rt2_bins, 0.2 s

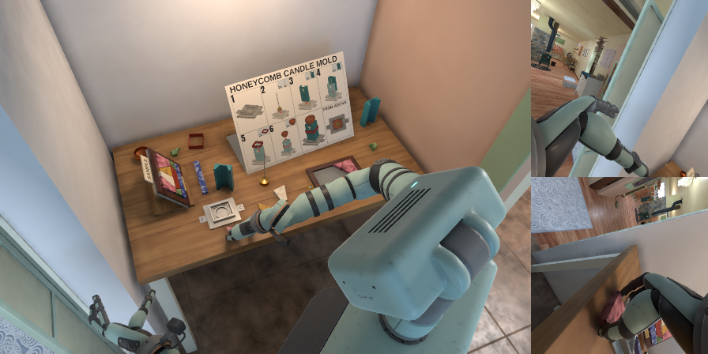R 463 -200 13, 45 -28 -85, 56 83 2, 33, tips 13 8 105, 13 70 106, 5 37 56. L 432 171 328, 71 -65 -28, -70 -71 -12, 81, tips 13 10 103, 18 -89 104, 3 -89 105. Base. Camera 47 262 1077, 35 -51 -79, -82 -57 0

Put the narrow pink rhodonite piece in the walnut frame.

0 127 127 139 126 129 124 197 128 128 128 128 128 128 128 128 127 128 128 128 128 128 128 0 128 128 128 128 128 128 128 128 128 128 128 128
